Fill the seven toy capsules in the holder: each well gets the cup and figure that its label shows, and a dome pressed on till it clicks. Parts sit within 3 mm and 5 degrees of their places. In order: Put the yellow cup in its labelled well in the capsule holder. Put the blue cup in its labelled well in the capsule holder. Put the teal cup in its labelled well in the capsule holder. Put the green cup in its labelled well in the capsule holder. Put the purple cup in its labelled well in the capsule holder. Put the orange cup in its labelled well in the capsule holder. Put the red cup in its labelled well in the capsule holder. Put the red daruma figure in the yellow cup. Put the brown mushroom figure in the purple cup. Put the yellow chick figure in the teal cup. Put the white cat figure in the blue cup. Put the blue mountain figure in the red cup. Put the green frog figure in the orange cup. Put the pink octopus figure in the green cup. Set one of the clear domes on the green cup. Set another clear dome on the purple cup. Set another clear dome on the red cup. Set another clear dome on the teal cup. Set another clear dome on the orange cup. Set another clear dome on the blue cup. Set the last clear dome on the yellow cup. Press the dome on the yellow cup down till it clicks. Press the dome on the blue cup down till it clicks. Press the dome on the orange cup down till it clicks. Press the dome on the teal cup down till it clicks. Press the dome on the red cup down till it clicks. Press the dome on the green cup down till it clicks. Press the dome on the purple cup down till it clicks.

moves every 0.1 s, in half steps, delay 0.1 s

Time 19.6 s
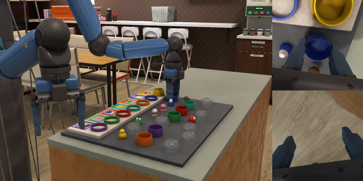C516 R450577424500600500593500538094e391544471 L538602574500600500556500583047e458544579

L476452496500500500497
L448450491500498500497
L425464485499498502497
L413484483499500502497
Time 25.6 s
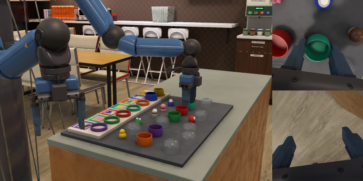C516 R450577424500600500593500538094e391544471 L551603548500600500556500583047e474535568

L500500500500500500497
L498496499500500500497
L492478499500500500497
L482458498500500500497
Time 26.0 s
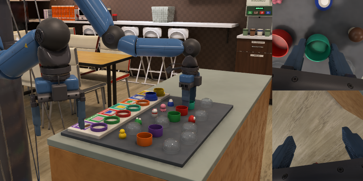C516 R450577424500600500593500538094e391544471 L551602548500600500556500583047e474535568

L458452492500500500497
L433454486499500502497
L415466484499500502497
L408478484500500500497
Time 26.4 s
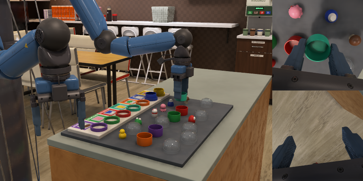C516 R450577424500600500593500538094e391544471 L540592545500600499556500583047e466540569

L405490482502500501497
L405496482501500503497
L403500482499500502497
L405504482499500502497
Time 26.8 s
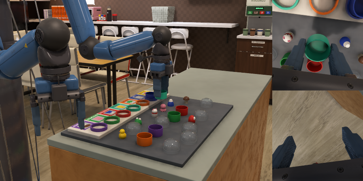C516 R450577424500600500593500538094e391544471 L519589542500600500556500583047e449546572

L405508482499500502497
L408514484499500502497
L427522486499500502497
L451526490500500500497
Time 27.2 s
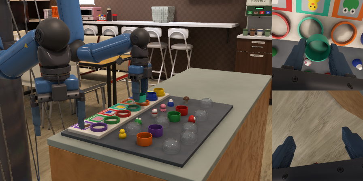C516 R450577424500600500593500538094e391544471 L499592538500600500556500583047e433550577

L474518495500500500497
hold
L500502500499500502497
L500500500499500502497
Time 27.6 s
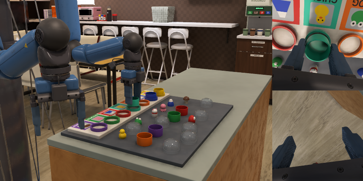C516 R450577424500600500593500538094e391544471 L494595537500600500555500583047e428550580

L500498500500500500497
L500500500500500500497
L500506500
L500512500500500500497
L500518500500500500497
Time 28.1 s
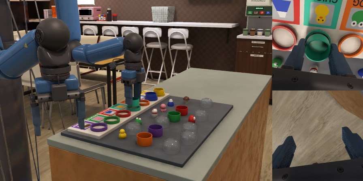C516 R450577424500600500593500538094e391544471 L494596537499600500555501583047e428550579

L500520500500500500512
L499514502
hold
hold
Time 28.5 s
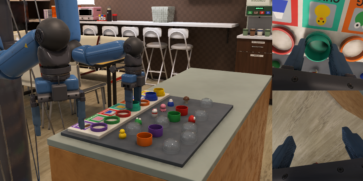C516 R450577424500600500593500538094e391544471 L494599537499600500555501583047e428550580

hold
hold
hold
hold
L511484491501492498500
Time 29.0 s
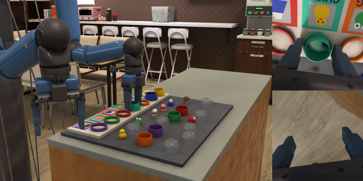C516 R450577424500600500593500538094e391544471 L494600537499600500555501583059e427550580

L527470484501484498500
L540474476500476500500
L550484471500470500500
L555490468500468500500
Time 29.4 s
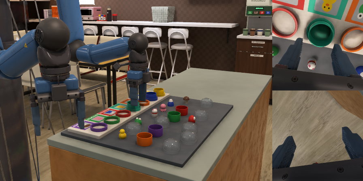C516 R450577424500600500593500538094e391544471 L501595533500600500543500590059e433550576

L555494468500468500500
L555496468498466499500
L555498468498466499500
L556498466501468498500
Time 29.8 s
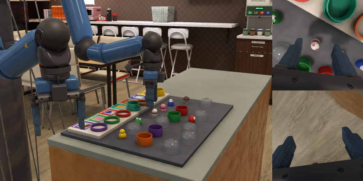C516 R450577424500600500593500538094e391544471 L513594526500600500518500598059e445547569

L556500466501468498500
L553502467500466500500
L553502469500468500500
L547506474499472497500
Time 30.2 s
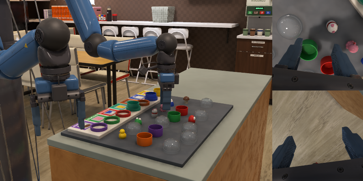C516 R450577424500600500593500538094e391544471 L525594518500600500493500600059e457542562

L537508479499478497500
L519506487500488500500
hold
hold
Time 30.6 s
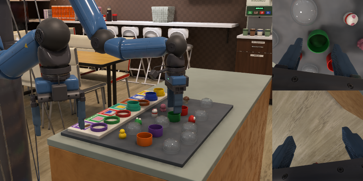C516 R450577424500600500593500538094e391544471 L532596514500600501479499598059e464537557

hold
L499512502
L501524503498502499500
L501530503
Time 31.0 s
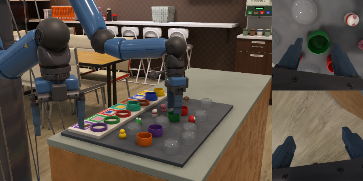C516 R450577424500600500593500538094e391544471 L532598514500600500480500598059e464538557

L499528502500500500497
L500516500500500500497
L500506500
hold
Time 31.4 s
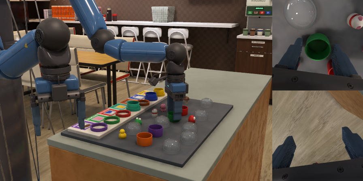C516 R450577424500600500593500538094e391544471 L532602515500600500481500598057e464538557

L498500499500500500497
hold
L500498500500500500497
hold
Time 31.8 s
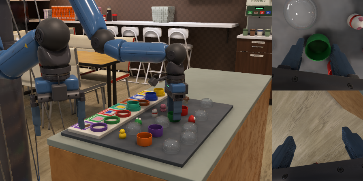C516 R450577424500600500593500538094e391544471 L532603515500600500481500598050e464538557

L500500500500500500497
hold
L500498500500500500497
hold
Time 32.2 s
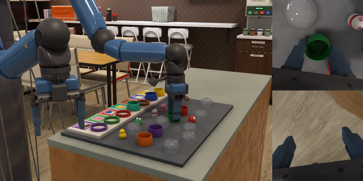C516 R450577424500600500593500538094e391544471 L532603515500600500481500598047e464538557

L500500500500500500497
L499500502500500500497
L499486502500500500497
L500462500500500500497
L488446498500504500497
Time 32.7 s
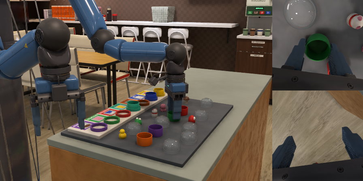C516 R450577424500600500593500538094e391544471 L532601515500600500481500598046e464538557

L467444493500512500497
L444458490500522500497
L426476488500528500497
L416492486500532500497
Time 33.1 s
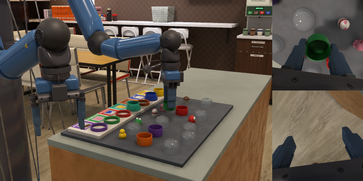C516 R450577424500600500593500538094e391544471 L525590513501600499490501599046e459540558

L417498484500534500497
L417500484501532503497
L417500484501532503497
L417500484500534500497
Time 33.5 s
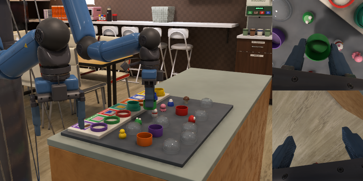C516 R450577424500600500593500538094e391544471 L507589510501600500514500599046e447545562

L417502484500532500497
L417506484499532502497
L419510485499532502497
L427516486500530500497
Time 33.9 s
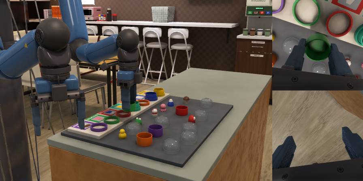C516 R450577424500600500593500538094e391544471 L488590506500600500539500592046e438548566

L441526488500524500497
L462524493499514502497
L484512499499506502500
hold
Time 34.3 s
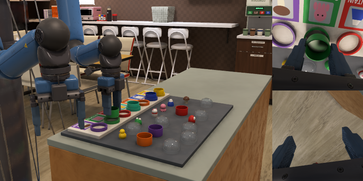C516 R450577424500600500593500538094e391544471 L475594504500600500555500584046e432549570

hold
hold
L500506500
L501514498
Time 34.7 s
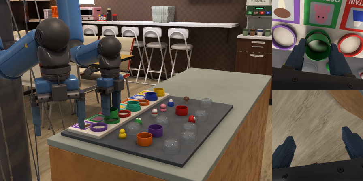C516 R450577424500600500593500538094e391544471 L475595504500600499555501583046e432549571

L500518500
L500520500500500500513
L500514500
L500504500
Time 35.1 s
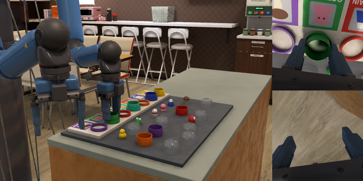C516 R450577424500600500593500538094e391544471 L475599504500600500555500583046e432549571

hold
hold
hold
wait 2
L515484493
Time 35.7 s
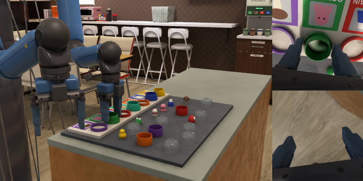C516 R450577424500600500593500538094e391544471 L475599504500600500555500583059e432549571

L534470482
L558472467
L576484458
L586492451
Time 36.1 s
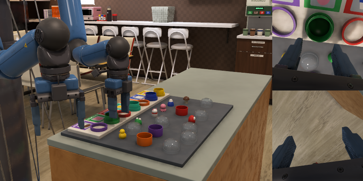C516 R450577424500600500593500538094e391544471 L484594498500600499555501583059e437548565

L587496449
L586498451
L583502454
L572506461
